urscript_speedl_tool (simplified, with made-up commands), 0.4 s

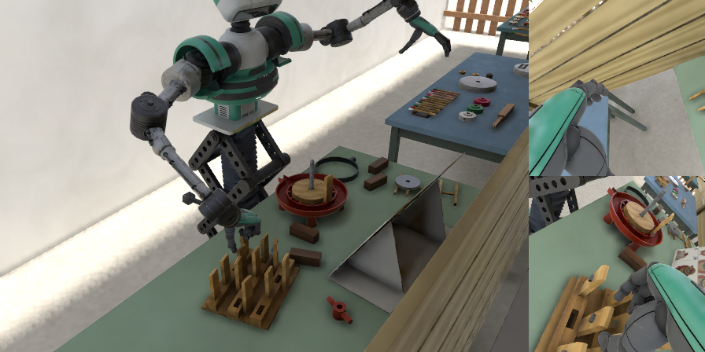R -91 798 978, 0 100 1, 53 -1 85, 29, tips 15 17 124, 15 77 125, 6 44 74, -10 40 66, -21 39 60. L 558 502 1642, -1 100 0, -95 -1 31, 96, tips 15 32 111, 21 -125 111, 4 -125 113, -12 -126 108, -30 -122 88. Base. Camera 1695, -2 52 86, 100 3 0

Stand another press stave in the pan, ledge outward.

right: speedl(in_tool([-0.001, 0.000, 0.042, 0.00, 0.00, 0.00]), a=5)
right: rq_move(179)
right: set_thumb([0.000, 0.000, 0.000])
right: set_index([0.000, 0.000, 0.000])
right: set_middle([0.000, 0.000, 0.000])
right: set_ring([0.000, 0.000, 0.000])
right: set_little([0.000, 0.000, 0.000])
left: speedl(in_tool([0.000, 0.000, 0.000, 0.00, 0.00, 0.00]), a=5)
left: rq_move(0)
left: set_thumb([0.000, 0.000, 0.000])
left: set_index([0.000, 0.000, 0.000])
left: set_middle([0.000, 0.000, 0.000])
left: set_ring([0.000, 0.000, 0.000])
left: set_little([0.000, 0.000, 0.000])
set_base([0.000, 0.000, 0.000])
